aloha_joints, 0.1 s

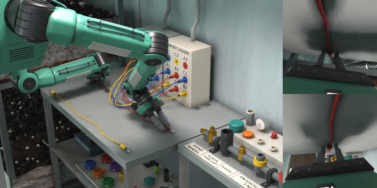R joints 70 14 -125 80 -130 88 -26, 571 -204 876, 27 -65 -71, 92 39 -1, 31. L joints 10 0 1 83 -45 -83 79, 560 405 876, 13 70 -70, -98 19 0, 31. Torso joints 855. Base. Camera -375 -1595 1800, 47 78 -42, 85 -53 -3
[0.172, -0.001, 0.024, 1.451, -0.783, -1.454, 1.382, 0.28, 1.229, 0.249, -2.188, 1.396, -2.274, 1.544, -0.446, 0.28, 0.855, 0.000, 0.000, 0.000]

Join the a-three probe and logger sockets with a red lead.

[0.172, -0.001, 0.025, 1.450, -0.781, -1.453, 1.381, 0.28, 1.229, 0.250, -2.188, 1.398, -2.275, 1.542, -0.446, 0.28, 0.855, 0.000, 0.000, 0.000]
